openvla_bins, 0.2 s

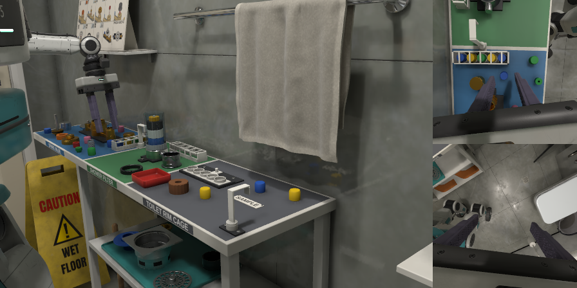R -254 -48 372, 4 97 26, 1 26 -97, 128. L -352 -54 1367, 18 98 12, -68 21 -71, 48. Base. Camera 352, -4 -97 -26

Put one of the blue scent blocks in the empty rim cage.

128 128 128 128 128 128 255 131 145 131 128 128 128 96 128 128 128
